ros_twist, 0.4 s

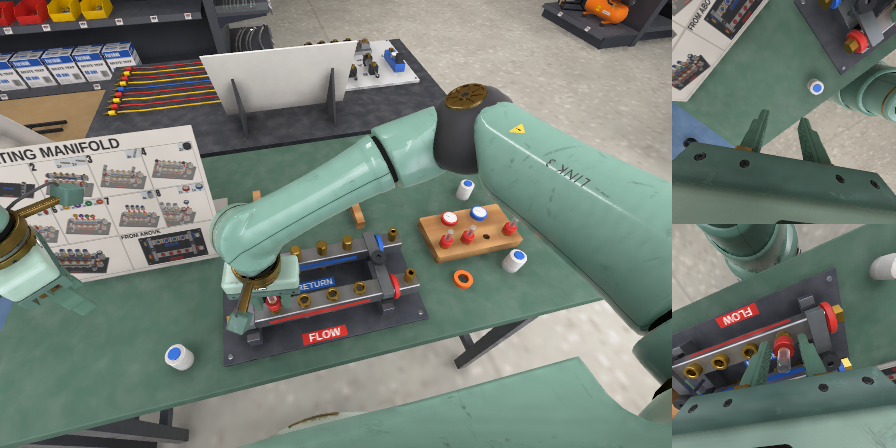R 349 43 108, 0 0 -100, 14 99 0, 38. L 372 305 221, 0 0 -100, -82 -58 0, 41. Base. Camera 106 -17 631, 59 -14 -79, -23 -97 0

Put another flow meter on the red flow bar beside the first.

right_twist: {linear: {x: 0.002, y: -0.012, z: 0.101}, angular: {x: 0.00, y: 0.00, z: 0.09}}
right_gripper: {position: 0.043}
left_twist: {linear: {x: 0.000, y: 0.000, z: 0.000}, angular: {x: 0.00, y: 0.00, z: 0.00}}
left_gripper: {position: 0.041}
cmd_vel: {linear: {x: 0.000, y: 0.000}, angular: {z: 0.000}}
